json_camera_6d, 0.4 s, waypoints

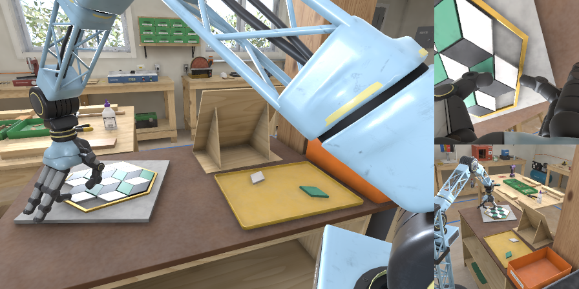R -412 144 698, -1 92 39, -48 34 -81, 46, tips 0 -36 158, 30 122 160, 0 33 160, -30 117 163. Base. Camera 1329, 1 -92 -39
{"arm": {"position": [-0.412, 0.144, 0.698], "rotation": [0.877, 0.198, -0.438, -0.481, 0.338, -0.809], "gripper": 0.046, "thumb": [0.000, -0.036, 0.158], "index": [0.030, 0.122, 0.160], "middle": [0.000, 0.033, 0.160], "ring": [-0.030, 0.117, 0.163]}, "base": [0.000, 0.000, 0.000]}

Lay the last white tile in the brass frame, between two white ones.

{"arm": {"position": [-0.273, 0.132, 0.708], "rotation": [0.728, 0.275, -0.628, -0.685, 0.277, -0.673], "gripper": 0.046, "thumb": [0.000, -0.036, 0.158], "index": [0.030, 0.125, 0.157], "middle": [0.000, 0.034, 0.160], "ring": [-0.030, 0.126, 0.156]}, "base": [0.000, 0.000, 0.000]}
